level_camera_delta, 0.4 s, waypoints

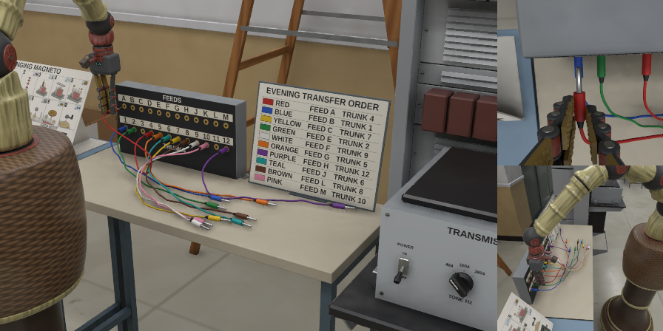R -454 622 2106, 2 100 2, 85 -1 -53, 12. Base. Camera 803, 0 36 93, 100 1 0

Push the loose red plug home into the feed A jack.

R501499499500500500488 B500500500
